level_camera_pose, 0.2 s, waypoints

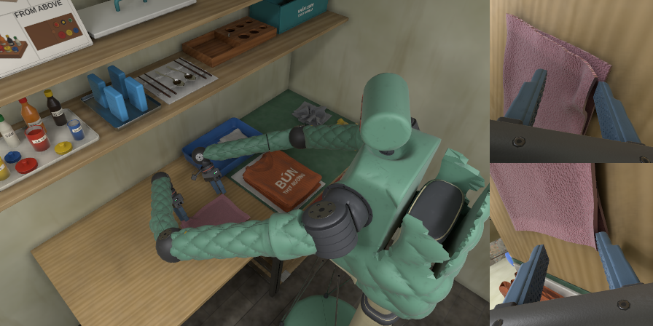R -119 1387 1188, 47 74 -48, -52 67 53, 50. L -286 1390 1022, 48 74 -47, -52 67 53, 50. Base. Camera 1440, 0 71 71, 100 0 0
R470847547547574452448567553050 L429847505548574453448567553050 B500500500

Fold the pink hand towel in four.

R470846547546575452450566556050 L428847505547575453448566554050
